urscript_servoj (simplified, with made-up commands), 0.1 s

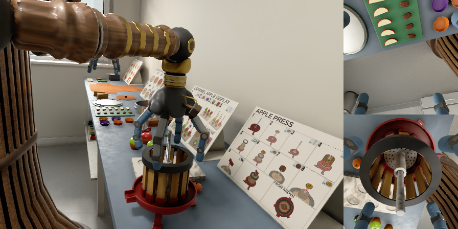R joints 75 81 -96 124 79 -90 -106, 536 -366 198, 0 0 -100, -92 40 0, 157, tips 0 -89 179, 88 -1 179, 0 88 179, -89 0 179. L joints -49 -67 103 139 83 -115 138, 217 600 287, 0 0 -100, 71 -71 0, 195, tips 0 110 179, 110 0 179, 0 -110 179, -110 0 179. Torso joints 446. Base. Camera 451 -978 479, 13 95 -28, 99 -11 9
right: servoj([1.3029, 1.4205, -1.6825, 2.1686, 1.3780, -1.5633, -1.8545])
right: rq_move(50)
right: set_thumb([0.000, -0.089, 0.179])
right: set_index([0.088, -0.001, 0.179])
right: set_middle([0.000, 0.088, 0.179])
right: set_ring([-0.089, 0.000, 0.179])
left: servoj([-0.8512, -1.1626, 1.7984, 2.4177, 1.4510, -2.0147, 2.4075])
left: rq_move(0)
left: set_thumb([0.000, 0.110, 0.179])
left: set_index([0.110, 0.000, 0.179])
left: set_middle([0.000, -0.110, 0.179])
left: set_ring([-0.110, 0.000, 0.179])
set_torso([0.446])
set_base([0.000, 0.000, 0.0000])

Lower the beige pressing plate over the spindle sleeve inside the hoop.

right: servoj([1.2998, 1.4701, -1.6143, 2.1834, 1.4581, -1.5933, -1.8454])
right: rq_move(49)
right: set_thumb([0.000, -0.090, 0.179])
right: set_index([0.088, 0.000, 0.179])
left: servoj([-0.8504, -1.1621, 1.7978, 2.4176, 1.4502, -2.0145, 2.4065])
set_base([0.000, 0.000, -0.0002])
